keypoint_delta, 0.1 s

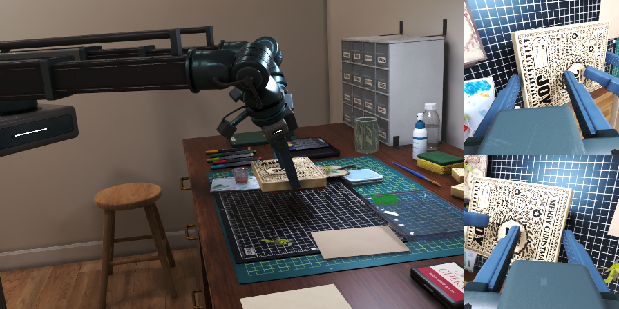R 89 287 948, 25 89 37, 19 33 -92, 59. L 83 284 1063, 4 88 -47, 8 -47 -88, 59. Camera 381, -2 25 97, 100 7 0

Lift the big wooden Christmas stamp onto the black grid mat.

R501499503499497503498498513 L502498486500495498502496488
